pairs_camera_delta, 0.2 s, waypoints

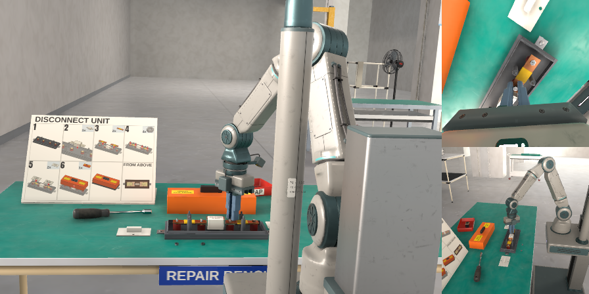R 33 190 1372, -5 98 18, 66 17 -74, 9. Base. Camera 1339, 4 -98 -18

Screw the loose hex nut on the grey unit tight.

position x=+1 y=+1 z=-4 rotation rx=-1.5 ry=+28.7 rz=+5.1 grip=-9
